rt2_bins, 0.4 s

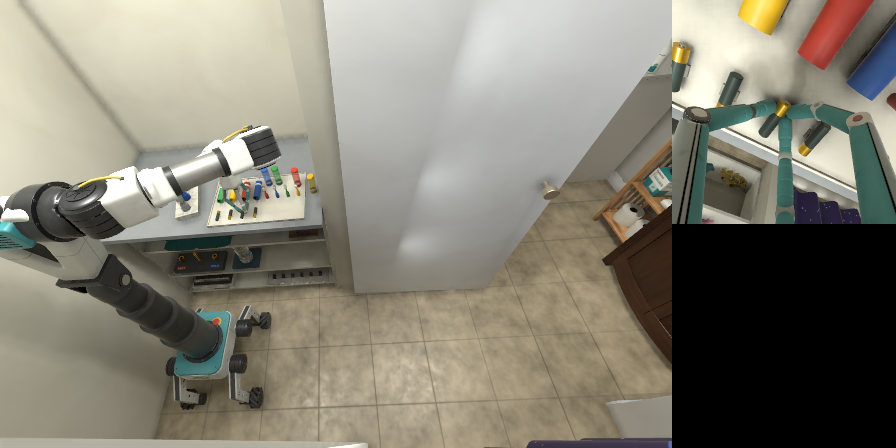R 414 -300 24, -11 0 -99, 2 -100 0, 9, tips 0 -16 201, 6 6 200, -6 5 199. Base. Camera -407 -776 998, 59 7 -81, -2 -100 -9

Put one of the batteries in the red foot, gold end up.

0 128 128 144 128 128 128 255 128 130 128 126 123 128 129 124 128 128 128 128
